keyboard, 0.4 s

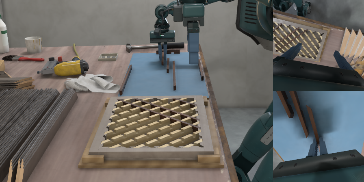R 101 492 2037, 0 100 0, -100 0 8, 9. L 125 250 1068, 0 100 1, -8 1 -100, 110. Base. Camera 516, -1 30 95, 100 4 0

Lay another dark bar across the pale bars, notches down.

R> r9 x9
